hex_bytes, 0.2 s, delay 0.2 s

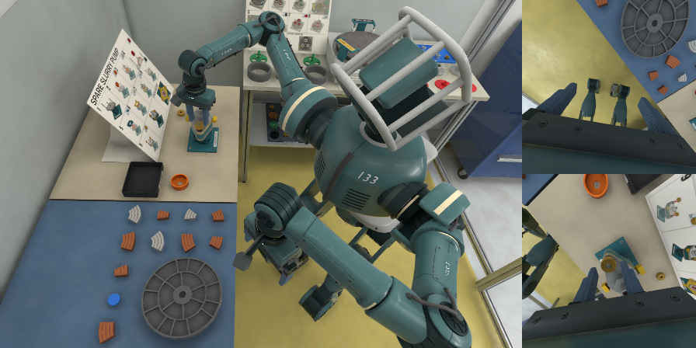R -151 729 784, 1 100 0, -95 1 31, 41. L 61 642 273, 0 100 0, -61 0 79, 110. Base. Camera 889, 6 79 61, 100 -8 0

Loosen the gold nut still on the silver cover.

8147FD8918018049A8A10800800800800800800000800800800
